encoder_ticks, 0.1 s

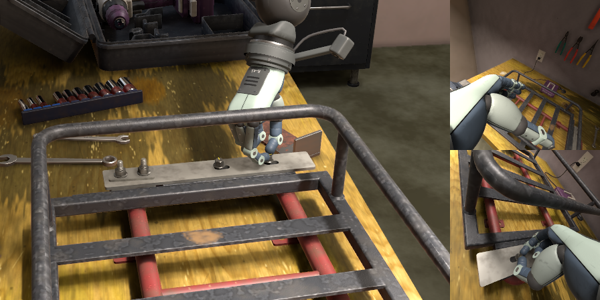R joints 138 13 9 109 -5 -2 -17, 526 -139 977, -13 16 -98, 95 29 -8, 0, tips 13 31 90, 16 46 93, 5 38 53, -8 36 47. L joints 158 49 66 103 57 -16 30, 516 159 1351, 33 -78 -53, -86 -48 17, 81, tips 13 10 103, 18 -89 104, 3 -89 105, -11 -90 102. Torso joints 756. Camera 1046 505 1470, -50 -71 -50, -83 56 2
3623,2193,2149,3290,1989,2021,1856,0,13,31,90,16,46,93,5,38,53,-8,36,47,3843,2603,2794,3215,2693,1870,2395,81,13,10,103,18,-89,104,3,-89,105,-11,-90,102,756

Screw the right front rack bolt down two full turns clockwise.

3626,2180,2158,3307,2022,2051,1918,0,19,54,73,22,22,70,5,38,53,-8,36,47,3843,2602,2794,3214,2693,1870,2395,81,13,10,103,18,-89,104,3,-89,105,-11,-90,102,756
